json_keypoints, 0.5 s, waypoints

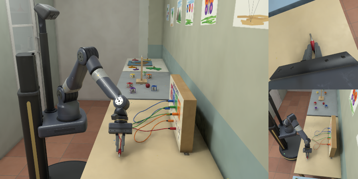R 262 -577 33, -19 -55 -81, -95 32 0, 12. Base. Camera 22 -1516 612, 30 91 -29, 95 -31 1
{"arm": {"points": [283.9, -511.5, 130.3, 276.9, -582.6, 32.5, 246.2, -572.4, 32.7]}, "base": [0.0, 0.0, 0.000]}

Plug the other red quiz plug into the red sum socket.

{"arm": {"points": [295.3, -473.0, 230.8, 305.2, -542.7, 133.1, 285.2, -542.8, 133.2]}, "base": [0.1, 0.0, 0.000]}
